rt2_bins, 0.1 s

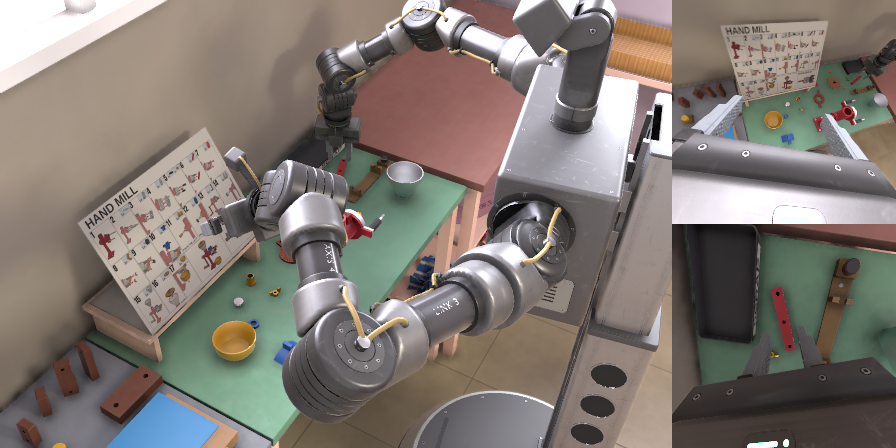R 600 -420 751, 3 -19 -98, -98 -18 1, 36. L 511 271 1117, 60 -45 -66, -60 -80 0, 110. Base. Camera 37 1094 1908, 27 -71 -65, -93 -36 0

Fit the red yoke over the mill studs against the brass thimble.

0 128 128 128 128 128 128 173 128 128 128 128 128 128 0 128 128 128
